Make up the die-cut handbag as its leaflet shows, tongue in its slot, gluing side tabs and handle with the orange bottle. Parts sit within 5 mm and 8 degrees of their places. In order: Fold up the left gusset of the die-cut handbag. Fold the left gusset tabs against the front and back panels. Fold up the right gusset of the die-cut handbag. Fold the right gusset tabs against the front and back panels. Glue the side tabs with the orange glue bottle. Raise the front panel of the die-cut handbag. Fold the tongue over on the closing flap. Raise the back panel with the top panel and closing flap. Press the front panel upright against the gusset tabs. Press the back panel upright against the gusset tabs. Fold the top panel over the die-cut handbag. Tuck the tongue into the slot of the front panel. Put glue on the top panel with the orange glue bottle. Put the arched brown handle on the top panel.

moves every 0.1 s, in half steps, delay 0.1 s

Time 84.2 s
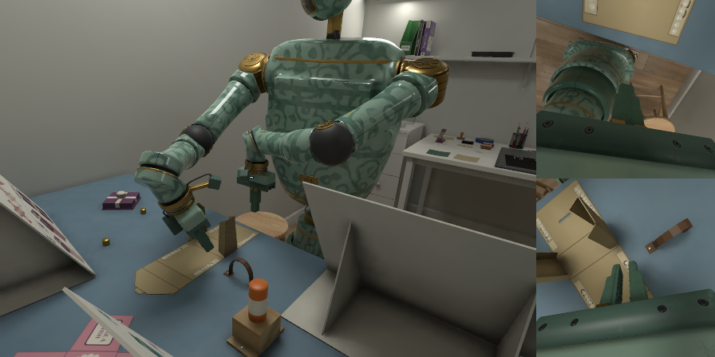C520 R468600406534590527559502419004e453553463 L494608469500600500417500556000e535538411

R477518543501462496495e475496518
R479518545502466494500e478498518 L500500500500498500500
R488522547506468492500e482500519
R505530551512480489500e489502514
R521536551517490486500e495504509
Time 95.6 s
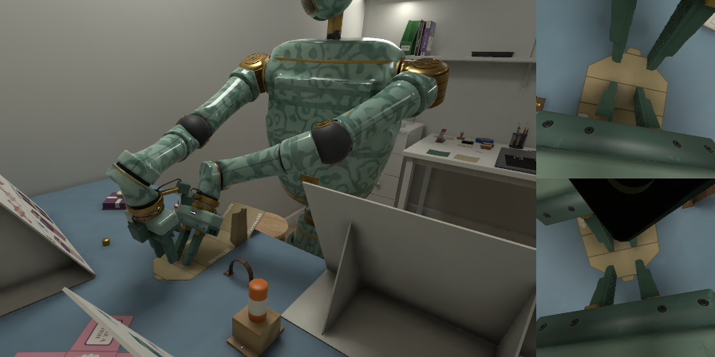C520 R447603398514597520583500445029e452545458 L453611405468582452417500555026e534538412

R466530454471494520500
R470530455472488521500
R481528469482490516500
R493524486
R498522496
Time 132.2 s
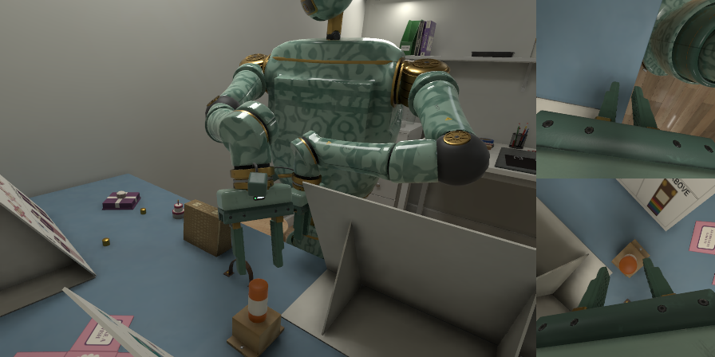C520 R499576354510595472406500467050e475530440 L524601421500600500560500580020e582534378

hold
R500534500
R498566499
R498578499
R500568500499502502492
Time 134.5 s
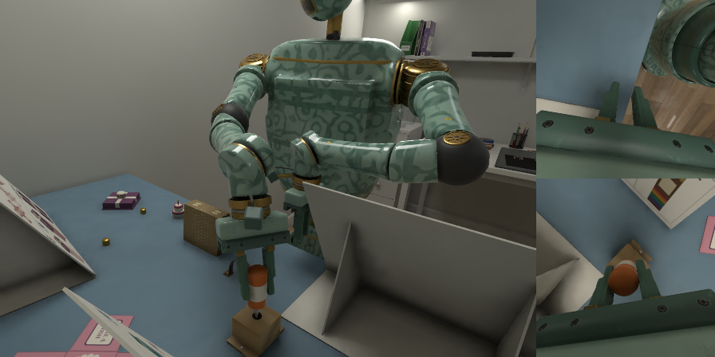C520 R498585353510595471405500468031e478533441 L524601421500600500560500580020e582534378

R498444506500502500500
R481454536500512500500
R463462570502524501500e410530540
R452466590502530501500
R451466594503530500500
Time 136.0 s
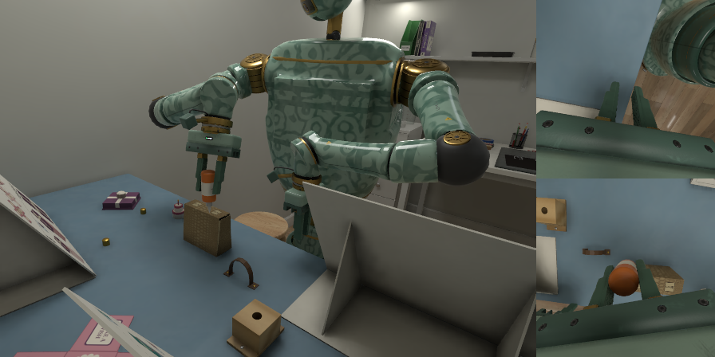C520 R467568413488595471407500538031e428536478 L524601421500600500560500580020e582534378

R449500600503536500500e459474588
R450500599503534500500e466474589
R467500566503522500500
R487500528503510500500
hold
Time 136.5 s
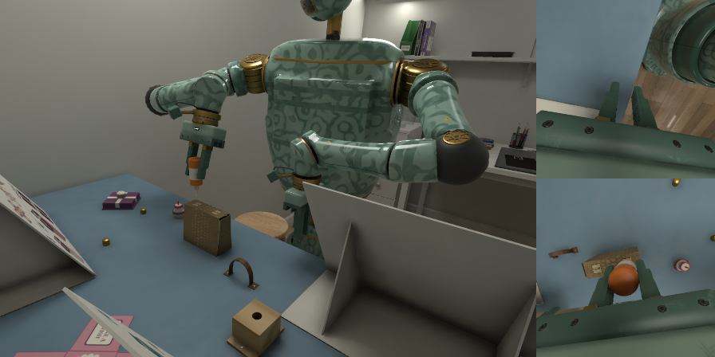C520 R456568434482595475420500560031e418530500 L524601422500600500560500580020e582534378

hold
R498516499500502500500
R496532499
R498532499500502500500
R500518500
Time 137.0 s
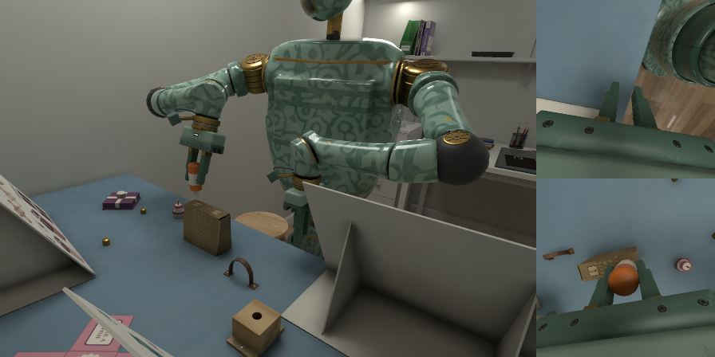C520 R456573434481595476421500561031e419532500 L524601421500600500560500580020e582534378

R502508501
hold
hold
R502498501500500500500
R502496501
R504496498
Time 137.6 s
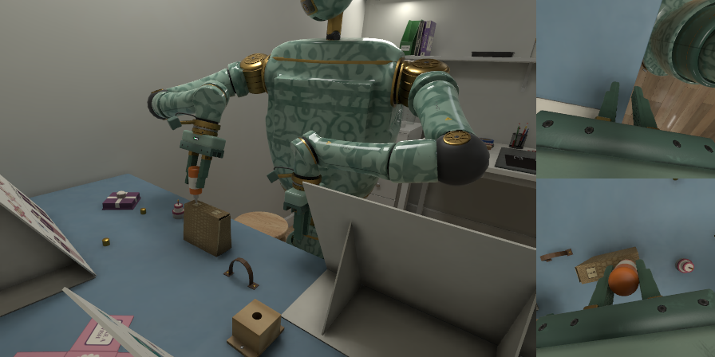C520 R456574434481595476421500562031e419533501 L524601421500600500560500580020e582534378

R507498495
R508498494
R511496493
R514488489
R524482483
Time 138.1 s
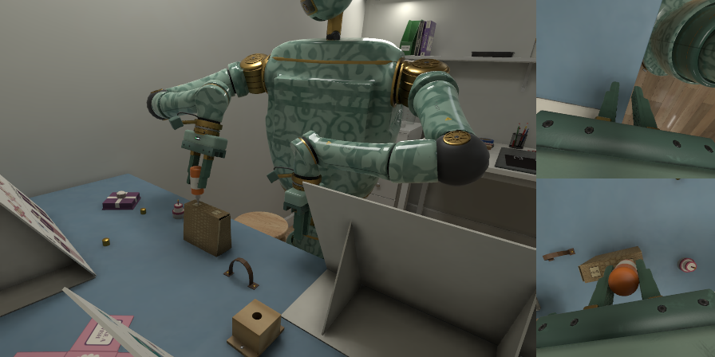C520 R457573432481595476421500562031e420533498 L524601421500600500560500580020e582534378

R549490462
R569504448e534510411
R554510459
R525510482
R508506496
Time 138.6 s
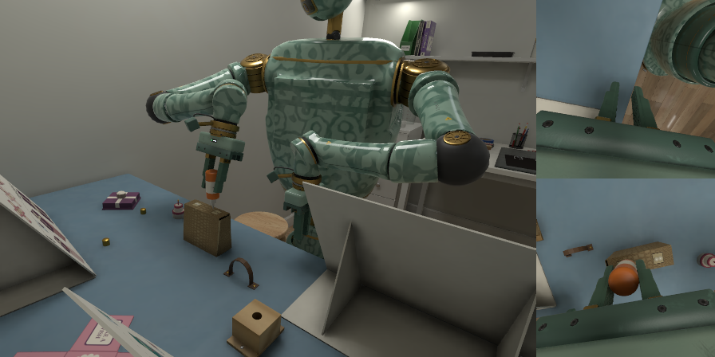C520 R469573423480595477421499562031e425534482 L525601421500600500560500580020e582534378

R505502497
R508498494
R509496495
R503482500
R497468503
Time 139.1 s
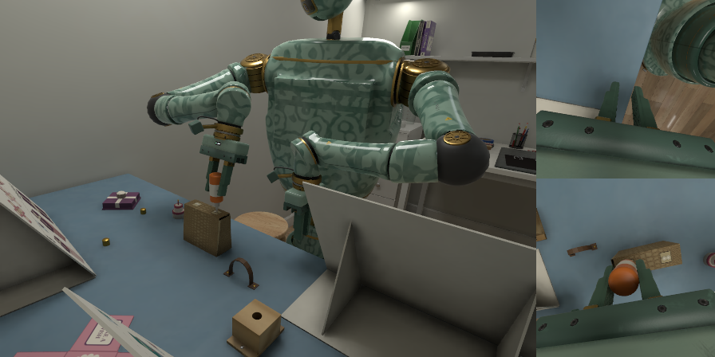C520 R471574422481595476421500562031e426534480 L524601421500600500560500580020e582534378

R497472503
hold
hold
hold
R514500465500486500500
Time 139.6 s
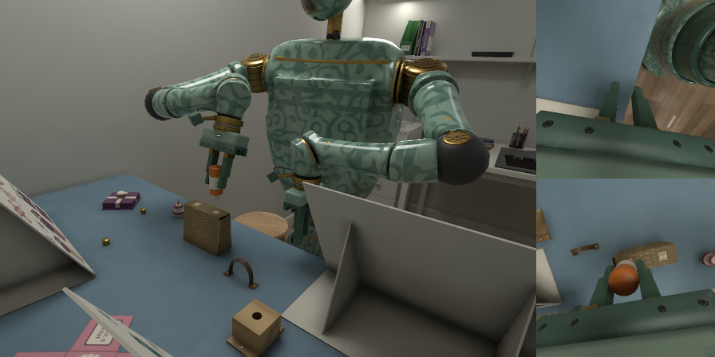C520 R471569422481595476421500562031e425530480 L524601421500600500560500580020e582534378

R528498428500470500500e533528457
R538498410500462500500e547536446
R537500411497462500500
R537500411497462500500
R537498411498462499500
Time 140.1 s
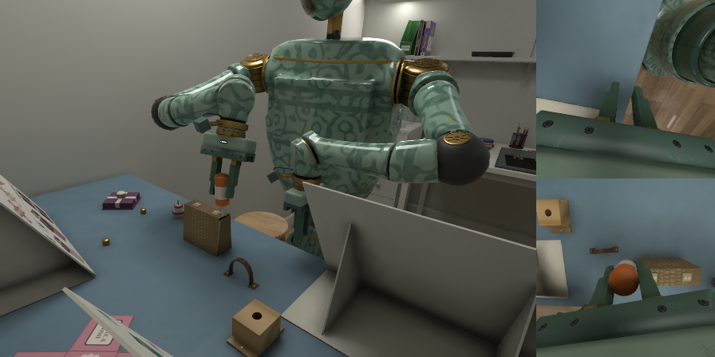C520 R478569404488595473408499538031e437537467 L524601421500600500560500580020e582534378

R538498410497462497500
R538500410496462499500
R537500411497462500500
R537502411497462500500
R538512410496464499500
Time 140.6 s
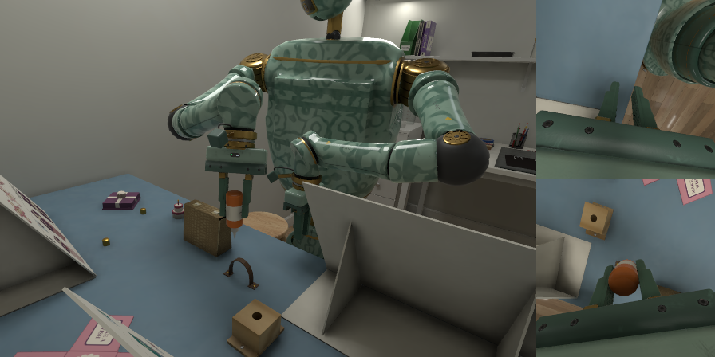C520 R487569380498596471400500506031e452538453 L524601421500600500560500580020e582534378

R538524410496464499500
R537532411496464499500
R534540417496464499500
R528552435497472500500
R520562454497480500500
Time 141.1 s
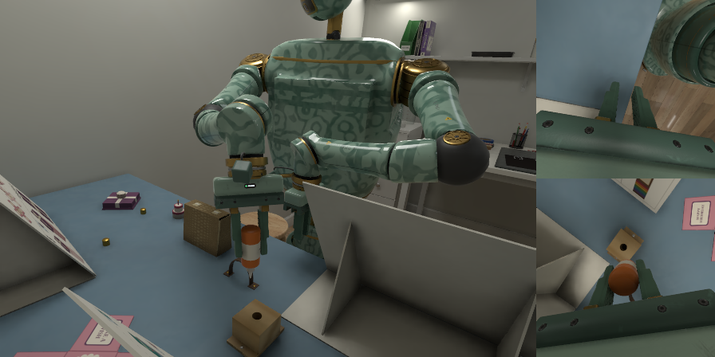C520 R496578358508595472404501474031e473534442 L524601421500600500560500580020e582534378

R510566475
R502562491
R500546497
R498526496
R503508497
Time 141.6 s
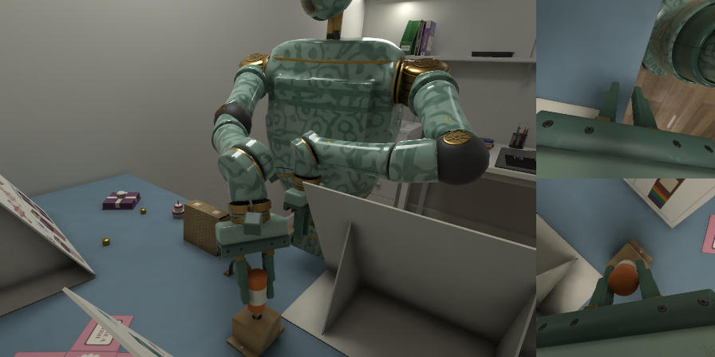C520 R498592353510595471405500468031e481534440 L524601421500600500560500580020e582534378

R504502501
R505502507
R502502510500500500500
R498502509
R495502506
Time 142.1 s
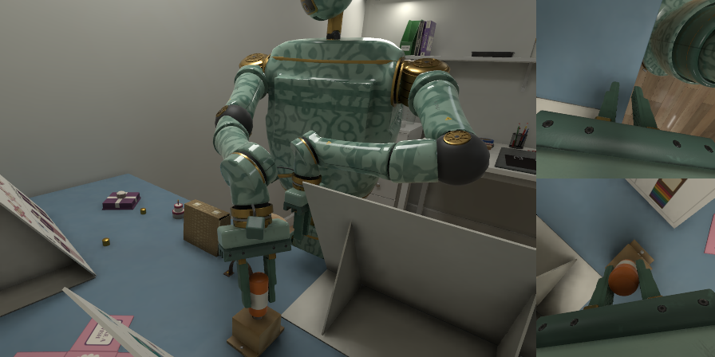C520 R499593354510595470405499468031e480536441 L524601421500600500560500580020e582534378

R493502502
R494498498
R497498495
R499498494
R501500496
